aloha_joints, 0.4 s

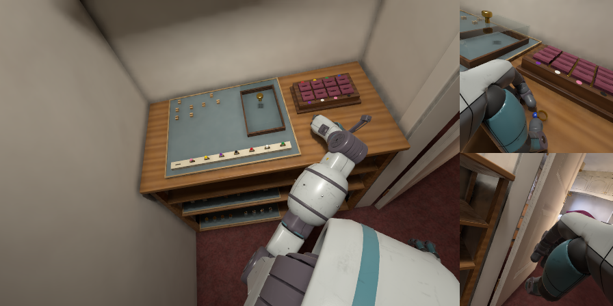R joints 1 28 -43 109 -72 -47 104, 428 -70 624, 56 13 -82, 83 -17 53, 30, tips 21 33 154, 30 83 155, 6 83 154. L joints 23 13 -6 111 -26 -73 104, 706 328 806, 67 -12 -74, -17 -98 0, 11, tips 24 -36 133, 26 -80 135, 9 -54 93. Torso joints 493. Base. Camera 61 249 1604, 38 40 -83, 51 -84 -18
[0.396, 0.220, -0.104, 1.933, -0.451, -1.272, 1.819, 0.09, 0.024, -0.036, 0.133, 0.026, -0.080, 0.135, 0.009, -0.054, 0.093, 0.016, 0.480, -0.756, 1.907, -1.252, -0.816, 1.807, 0.25, 0.021, 0.033, 0.154, 0.030, 0.083, 0.155, 0.006, 0.083, 0.154, 0.493, 0.000, 0.000, 0.000]

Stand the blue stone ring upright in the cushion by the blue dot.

[0.397, 0.218, -0.105, 1.925, -0.455, -1.267, 1.822, 0.09, 0.024, -0.036, 0.133, 0.026, -0.080, 0.135, 0.009, -0.054, 0.093, 0.016, 0.480, -0.756, 1.906, -1.252, -0.815, 1.807, 0.25, 0.021, 0.033, 0.154, 0.030, 0.083, 0.155, 0.006, 0.083, 0.154, 0.493, 0.000, 0.000, 0.000]
